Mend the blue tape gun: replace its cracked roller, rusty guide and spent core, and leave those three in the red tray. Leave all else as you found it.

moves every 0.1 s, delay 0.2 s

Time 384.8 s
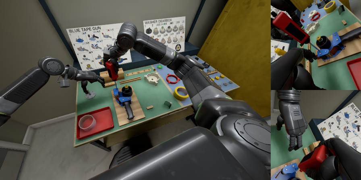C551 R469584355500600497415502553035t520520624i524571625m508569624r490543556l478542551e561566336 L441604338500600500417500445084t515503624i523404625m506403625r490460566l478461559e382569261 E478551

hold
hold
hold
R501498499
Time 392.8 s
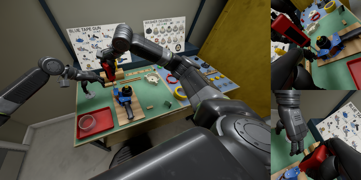C551 R465584353499600498419501559034t521521624i523572625m503569625r490543556l478542551e558566336 L441604338500600500417500445084t515503624i523404625m506403625r490460566l478461559e382569261 E478551

hold
hold
hold
R501505498
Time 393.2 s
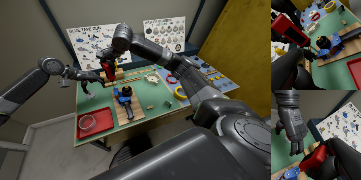C551 R465584353499600498419501559034t521521624i523572625m503569625r490543556l478542551e558566336 L441604338500600500417500445084t515503624i523404625m506403625r490460566l478461559e382569261 E478551

hold
hold
hold
hold
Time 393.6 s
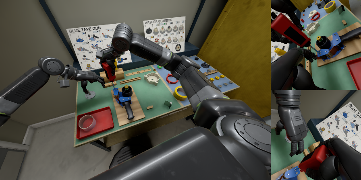C551 R465584353499600498419501559034t521521624i523572625m503569625r490543556l478542551e557566336 L441604338500600500417500445084t515503624i523404625m506403625r490460566l478461559e382569261 E478551

hold
hold
hold
hold
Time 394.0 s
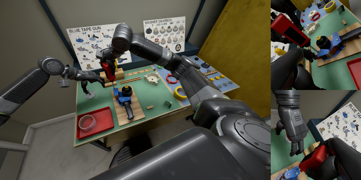C551 R465584353499600498419501559034t521521624i523572625m503569625r490543556l478542551e558566336 L441603338500600500416500445084t515503624i523404625m506403625r490460566l478461559e382569261 E478551

hold
hold
hold
R502499499
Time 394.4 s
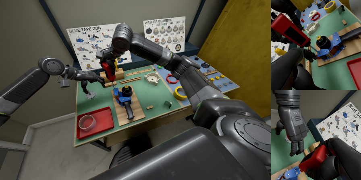C551 R465584353499600498419501559034t521521624i523572625m503569625r490543556l478542551e558566336 L441604338500600500417500445084t515503624i523404625m506403625r490460566l478461559e382569261 E478551

R502493499
R501487499
R501483497
R507487490
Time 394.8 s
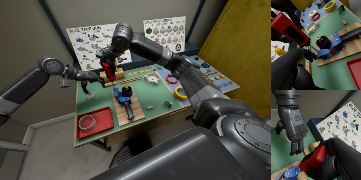C551 R466583352500600497419502559035t521521624i523572625m503569625r490543556l478542551e558566336 L441604338500600500417500445084t515503624i523404625m506403625r490460566l478461559e382569261 E478551

R514494482t501549476i498473491m502476489
R521499474
R524499470
R525499469i497474491m499475487
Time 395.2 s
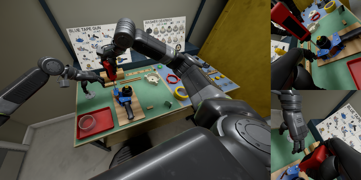C551 R469579348500600498419501559035t521521624i524572625m505569625r490543556l478542551e559564336 L441603338500600500416500445084t515503624i523404625m506403625r490460566l478461559e382569261 E478551

R524499469
R520500474
R515500481500499500500t501550476m502477489
R508503489
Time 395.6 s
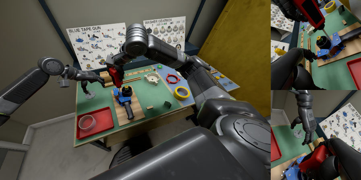C551 R479580336500600498419501559035t520520624i524572625m502568624r490543556l478542551e568566334 L441603338500600500417500445084t515503624i523404625m506403625r490460566l478461559e382569261 E478551

R503506495
hold
R500501499
hold
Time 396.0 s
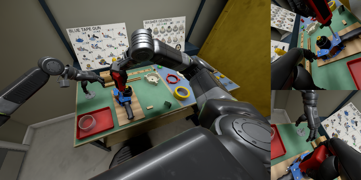C551 R482582332500600498419501558035t520521624i524572625m503569625r490543556l478542551e571567333 L441604338500600500417500445084t515503624i523404625m506403625r490460566l478461559e382569261 E478551

R500498499
R500498499
R500501499499498500500
R500505499499496500500
R500508500499496501500
R500509500
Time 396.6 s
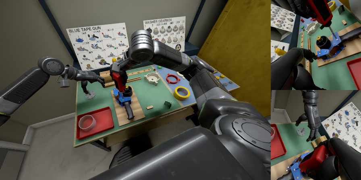C551 R481582332500600498419501558035t520521624i524572625m503569625r490543556l478542551e572568333 L441604338500600500416500445084t515503624i523404625m506403625r490460566l478461559e382569261 E478551

R501509499
R501510499
R501508499
R501506500i497473491
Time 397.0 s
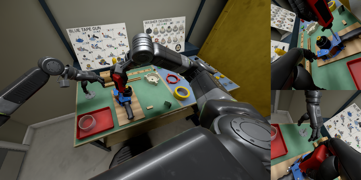C551 R481585333498600497416500555035t520521624i524572625m503569624r490543556l478542551e573570332 L441603338500600500417500445084t515503624i523404625m506403625r490460566l478461559e382569261 E478551

hold
R501505499
hold
R501505499500500499500
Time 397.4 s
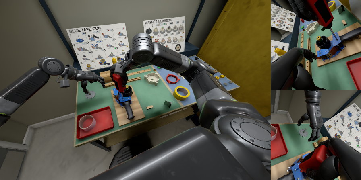C551 R481584333498600497416500555034t520521624i523572625m503569624r490543556l478542551e573569333 L441604338500600500417500445084t515503624i523404625m506403625r490460566l478461559e382569262 E478551

R501505499
R501504499
hold
hold
